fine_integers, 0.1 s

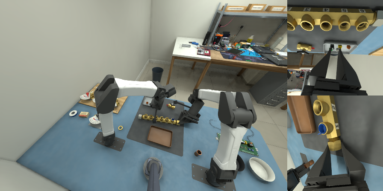R 320 -114 26, -50 25 -83, 86 10 -50, 31. L 336 71 84, 48 10 -87, 2 99 12, 20. Camera -83 24 645, 66 21 -72, 30 -95 0
31981,-11351,2577,-17831,-18429,2443,3134,33591,7118,8376,711,26370,1555,2000

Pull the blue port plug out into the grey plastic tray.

32006,-11342,2580,-17822,-18416,2433,2127,31085,3730,8577,438,25974,1945,2000
